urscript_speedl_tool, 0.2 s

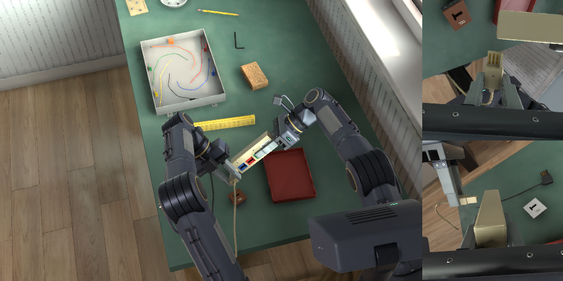R 58 1339 972, -75 63 -22, 3 37 93, 29. L -23 1354 888, 63 73 -28, 78 -59 20, 24. Camera 1533, -5 80 60, 100 6 0

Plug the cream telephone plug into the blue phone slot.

speedl(in_tool([0.003, 0.001, 0.005, -0.01, 0.01, -0.01]), a=5) # right
rq_move(255) # right
speedl(in_tool([0.021, 0.057, 0.039, -0.13, -0.04, -0.03]), a=5) # left
rq_move(255) # left
